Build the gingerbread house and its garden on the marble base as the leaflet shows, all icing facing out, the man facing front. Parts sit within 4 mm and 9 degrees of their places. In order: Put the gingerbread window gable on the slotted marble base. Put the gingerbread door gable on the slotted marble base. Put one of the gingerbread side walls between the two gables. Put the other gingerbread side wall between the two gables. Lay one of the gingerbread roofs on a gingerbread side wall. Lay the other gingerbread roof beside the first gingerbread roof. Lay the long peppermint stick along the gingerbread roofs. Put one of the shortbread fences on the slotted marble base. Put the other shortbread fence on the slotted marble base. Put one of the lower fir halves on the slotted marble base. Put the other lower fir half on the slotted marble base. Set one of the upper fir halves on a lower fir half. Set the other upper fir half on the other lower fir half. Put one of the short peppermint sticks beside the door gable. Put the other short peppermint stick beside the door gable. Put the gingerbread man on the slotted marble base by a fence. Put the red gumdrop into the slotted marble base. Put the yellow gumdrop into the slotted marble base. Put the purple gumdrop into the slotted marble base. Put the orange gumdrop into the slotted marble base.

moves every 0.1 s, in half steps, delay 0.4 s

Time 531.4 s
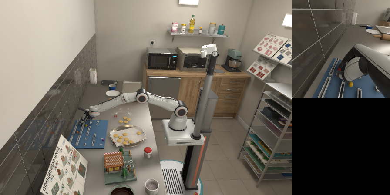C527 R364767621447585495490499600003t521548677i522582679m509562606r486557594l470555584e502679600

R555458453500492500500t501503499i500498499r500500496l500501497
R572470438500490500500m500500496r500501497l500501497
R584482435501488498500t501504499i501497499
R588488436501488498500t501505499i501496499m500501498r499502498
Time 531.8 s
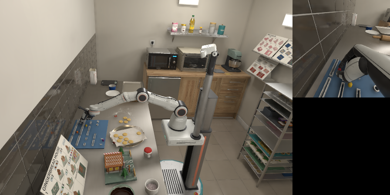C527 R365763621447584495490499599001t521549676i523581678m509561601r486557590l470556580e504676600

R587486438499488497500t501506499i501495499m500501498r499502498l500500499
R587486438499486497500t501507498m500501497r499501497l500500498
R590486437499486497500i500494498m500501496r500501497l500501498
R590488437499488497500m500500496r500501497l500501497
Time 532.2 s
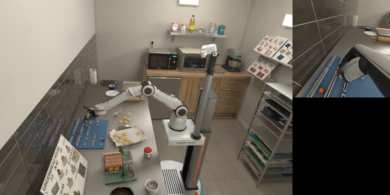C527 R379756608447584492483499598002t521548676i523581678m509562596r486558586l470558577e514658596

R589488439499488497500t501507498i501493498m500500497r500501497
R588488441499486497500t501508498m500500498r500502498
R590486437499486497500
R589486439501486498500
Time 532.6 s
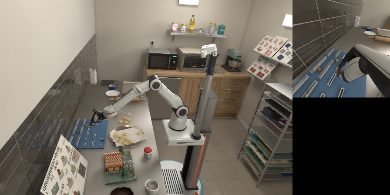C527 R398754594448584486473499596002t521549676i523581678m509564593r486559583l469558575e527644593

R589488439501486498500
R589488439499486497500
R587488438499486497500
R587488440499486497500
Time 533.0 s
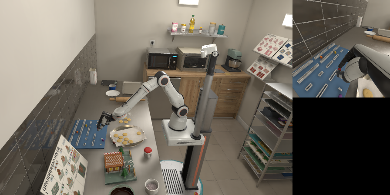C527 R417751580449584482464499593002t521549676i523581678m509564590r486561580l469559573e540634591

R588488436499486497500
R586490435499486497500
R584494435499486497500
R583496432499486497500
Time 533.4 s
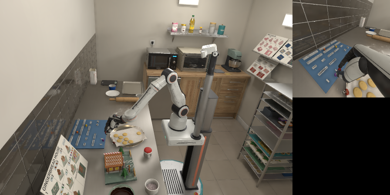C527 R437748566451584477455498589002t521549676i523581678m509564590r486561580l469559573e553628590

R582498429499486497500
R577502425499486497500
R574504422498486499500
R571510419498486499500
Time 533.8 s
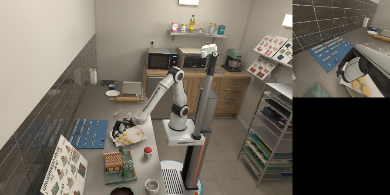C527 R458746550454585472446498584002t521549676i523581678m509564590r486561580l469559573e566623590

R565516418499488497500
R556524413499488497500
R547534409499488497500
R530544409499490497500
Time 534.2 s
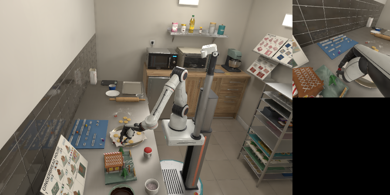C527 R473746535456584469439498580002t521549676i523581678m509564590r486561580l469559573e570623588

R517548410499492497500
R502546425
R495536448
R494520476t502508498m500500499r499500499
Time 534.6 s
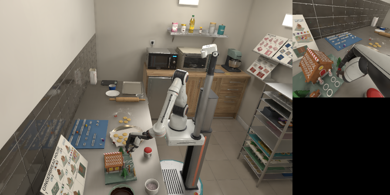C527 R486753514459585465433498574002t521549676i523581678m509564590r486561580l469559573e570628574

hold
hold
Rt501505499i500496499m500500501
Rt501503499i500497499m500499503r500499502l501499502
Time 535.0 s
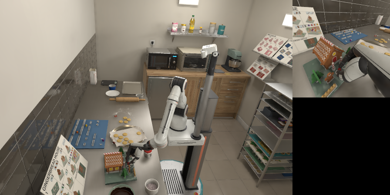C527 R487762499461585465431499573002t521549676i523581678m509564590r486561580l469559573e566634563

Rm500499505r500499504l501499503
R499498502m500499505r500498504l501499504
Rr500499503
R499498502
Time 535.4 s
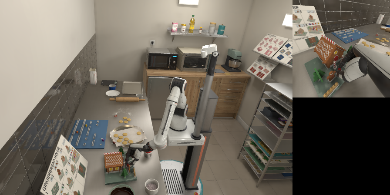C527 R487762499461585464431499572002t522549676i523582678m509564590r485561580l469559573e566634563

hold
Rm500500502r500500501l501500501
hold
R501500503498500499500
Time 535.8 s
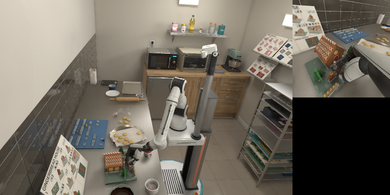C527 R486762499461585464431499572002t522549676i523582678m509563595r486559584l469558577e566634564

R500504504498498499500
R500508504
R500514504
R501512503
R501506503
hold
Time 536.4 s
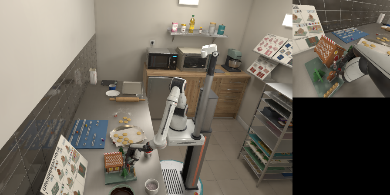C527 R486763499462585463430500572002t522549676i523582678m509563597r486559586l469557578e566634563

hold
hold
Ri500497499
Rt500501500i500499500
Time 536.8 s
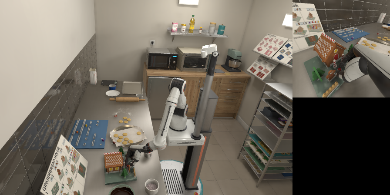C527 R486765499462585463430500572002t522549676i523582678m509563597r486559586l469557578e565635562

Rt500499500i500501500
Rt500498500i500501500
Rt500498500i500502500
Rt500497500i500502500
hold
Rt500497500i500502500
R501496503i499502500
R507482509t500496501
R516464519
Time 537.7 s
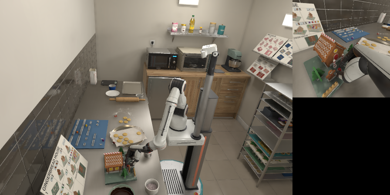C527 R486765499462585463430500572004t523548676i523584678m509563597r486559586l469557578e565635562

R522448532t500500501i500502500m500500503r500500503l500499502
R519438544t499502500m500499505l501498504
R512440552500502500500m500498505l501498504
R498450559501504498500m499499505r500500503l501499503
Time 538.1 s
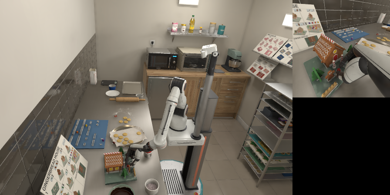C527 R488762501462585463430500572009t523544676i522585678m509563597r486559586l469557578e567632566

R473466569501508498500r500500503l500500503
R447478578501512498500
R433488581503514499500m500501501r500499502
R428492583503514499500l501500501
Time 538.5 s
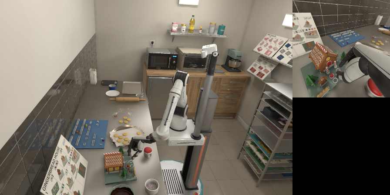C527 R491751510462585463431500572007t522546677i522587678m509561602r486559589l470555581e572626576

R428496579503514499500r500499501
R426498578503514499500m500500501r500499502
R424500577503514499500
R424500577502514501500
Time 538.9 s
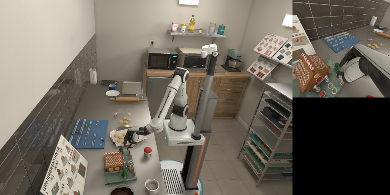C527 R479747527461586467437501577007t522546677i522587678m509562605r486558592l469555584e572623586

R423502575504514501500
R423504575504514500500
R423504575503514499500
R423504575502516501500
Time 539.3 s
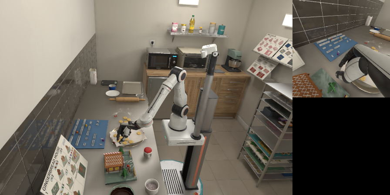C527 R462747543460587471444501583007t522546677i522587678m509562606r486557594l470555585e567624589

R421506574502516501500
R422506572502514501500
R422506572503514499500
R422506572503514499500
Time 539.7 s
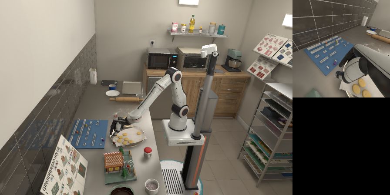C527 R445748560459588477452501588007t522546677i522587678m509562606r486557594l470555585e559626590

R422506572502514501500
R422506570502514501500
R422506572503516499500
R422506572503516499500
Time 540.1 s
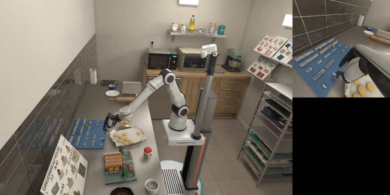C527 R428750576459589482461501592007t522546677i522587678m509562606r486557594l470555585e548630591

R421506569502514501500
R421508568502514501500
R418510571503516499500
R424510566503516499500
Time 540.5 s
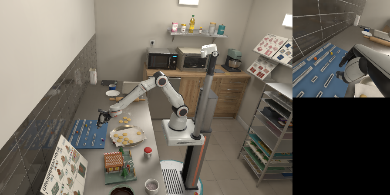C527 R411752592459590487471501596007t522546677i522587678m509562606r486557594l470555585e535637593

R434508553502516501500
R452508535502514501500
R474504517
hold
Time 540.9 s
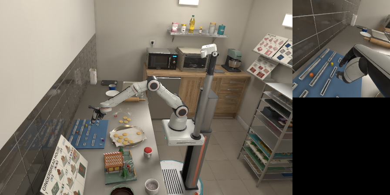C527 R393754607460591492482500598007t522546677i522587678m509562606r486557594l470555585e522648596

hold
hold
hold
hold
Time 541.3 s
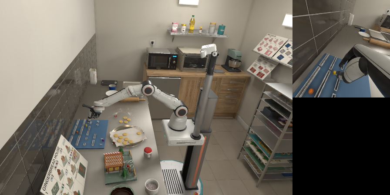C527 R384755614460592496490500599007t522546677i522587678m509562606r486557594l470555585e513659597

hold
R504500500
hold
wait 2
R496510500
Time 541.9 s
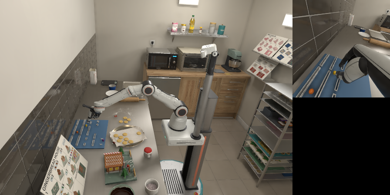C527 R384755614459591496490500599007t522546677i522587678m509562606r486557594l470555585e513659597

R490524498
R486540499
R481544499
R483538500
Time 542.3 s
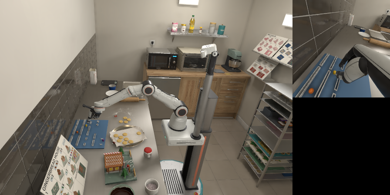C527 R384756613459591496489500599007t522546677i522587678m509562606r486557594l470555585e513660597

R489526500
R498510499
hold
R502500501
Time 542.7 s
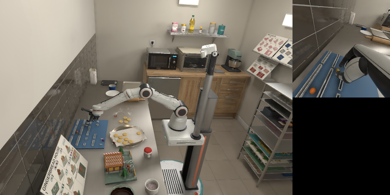C527 R380765613460591496490500599007t522546677i522587678m509562606r486557594l470555585e509666596

Rt499502500i500497500
Rt499504500i500495500
Ri500495500
Rt500505500i501495500
Rt500506500i500497500
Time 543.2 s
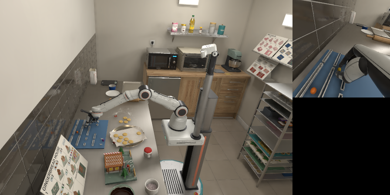C527 R379767613459591496490500599007t522546676i522587678m509562606r486557594l470555585e507669596

Rt500504499i500496499m500500499r500500499
Rt501508497i501493497m500500496r500500496l500501497
Ri501492497m500499495l501500496
R502498501t500510497i501492498m500500495r500500496l501501496
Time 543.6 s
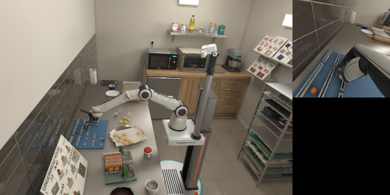C527 R379767612459591496489500599003t521548677i523582679m509562606r486557594l470555585e507669596

R505480498m500500495r500500496l501501496
R514462493t500509498i501494499m500500495r500500496
R536458474t501507498m500500496r500501496l500501497
R559472455t501505499i501496499m500500496r500501496l500501497
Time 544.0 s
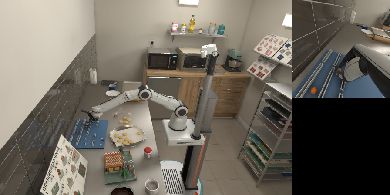C527 R379767612459591496489500599002t522548677i523581678m509562602r486557591l470556582e507669596

R572486443500502500500i501495498m500501498r500502498
R581496438t501506499i501494498l500500499
R585496437499504497500t501508498m500500499r499501499
R587492438t501509498i501493498m500500498r499501498l500500499
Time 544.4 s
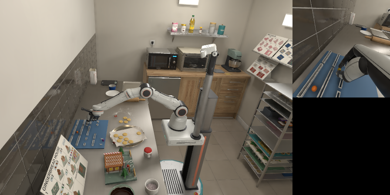C527 R383761610459591496489500599001t521549677i523581679m509562597r486557586l470557578e511663595

R589488439499504497500m500500497r499501497l500501498
R591488439t501509497i501492497m500501497
R587486440501504498500m500501497r500501497l500501498
R587484440501506498500r500501498
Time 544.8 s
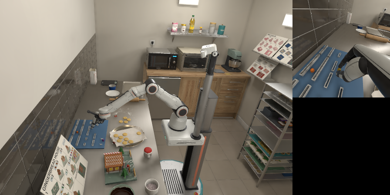C527 R399759597458591496491500600002t521549677i523581678m509563595r486559584l469558576e520651590

R589484439499506497500
R588484441500504496500
R588482442500504496500
R588482441499506497500
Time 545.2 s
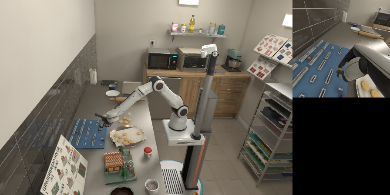C527 R418757583458591498494500600002t521549677i523581678m509564591r485560581l469559574e531643585

R588482441499506497500
R587484438499504497500
R585486437499504497500
R584490435499506497500
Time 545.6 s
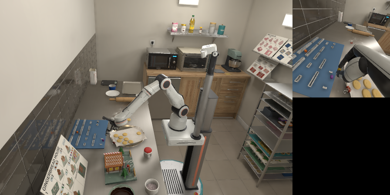C527 R437753570458591499497500600002t521549677i523581678m509564590r486560580l469559573e541637581

R582494429499506497500
R579498426499506497500
R574504422499506497500
R568510415499504497500
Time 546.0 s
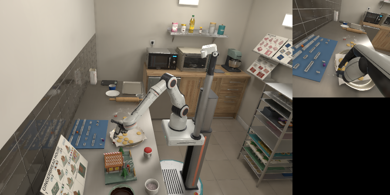C527 R456750556458591501501500600002t521549677i523581678m509564590r486560580l469559573e550633577

R558520413499504497500
R548528412498504499500
R535538406498504499500
R520544411
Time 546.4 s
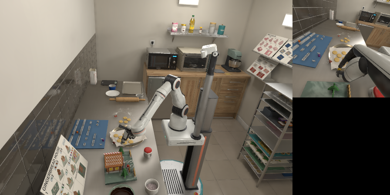C527 R473749540458591503506500600002t521549677i523581678m509564590r486560580l469559573e556634570

R507542428499502497500t502509498i501493498m500500499r500501499l501500499
R499534448
R498520473
hold
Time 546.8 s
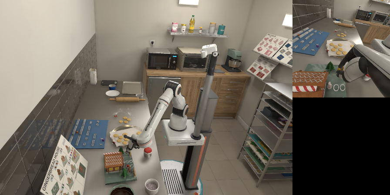C527 R483755521458591504510499600002t521549677i523581678m509564590r486560580l469559573e556642558

hold
Rt501507499i500495499l500500501
Rt501505499i500496499m500499503r500499502l501499503
Rm500499504r500498504l501499504
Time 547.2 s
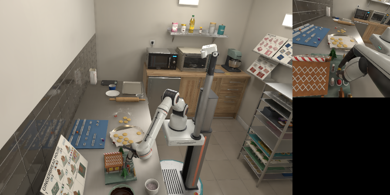C527 R484762509459591506511499599002t522549677i523581678m509564590r486561580l469559572e553651548

Rm500499505r500498504l501499504
R499496502m500499504r500499503l501499503
hold
hold
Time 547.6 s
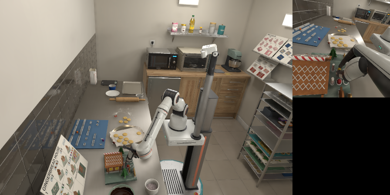C527 R484762509460591505510500599002t522549677i522582679m509564590r486561580l469559573e553651549

hold
R503504503
R505508504
R503512503
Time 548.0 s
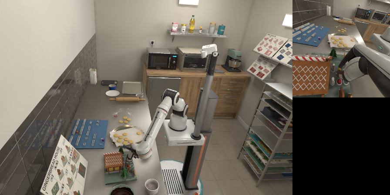C527 R483762509460591504510500599001t522549677i522582679m509562596r486559585l470557577e553651549

R503514503
hold
R501502503
hold
hold
